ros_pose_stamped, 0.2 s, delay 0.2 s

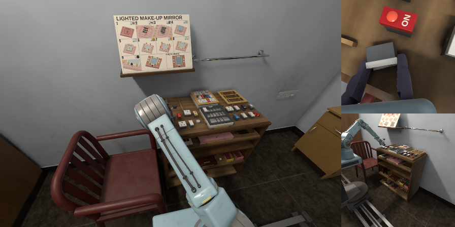R 696 32 815, 36 -61 -71, -87 -50 -1, 44. Base. Head -11 40. Camera 24 169 1437, 76 -14 -64, -19 -98 0
pose: {position: {x: 0.6964, y: 0.0315, z: 0.8148}, orientation: {x: 0.798, y: -0.465, z: 0.334, w: 0.189}}
gripper: {position: 0.0438}
base: {forward: 0.0000, left: 0.0000, turn_left: 0.000}
head: {pan: -0.186, tilt: 0.694}

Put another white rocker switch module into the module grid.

pose: {position: {x: 0.6965, y: 0.0312, z: 0.8231}, orientation: {x: 0.800, y: -0.474, z: 0.324, w: 0.177}}
gripper: {position: 0.0348}
base: {forward: 0.0000, left: 0.0001, turn_left: 0.000}
head: {pan: -0.189, tilt: 0.694}
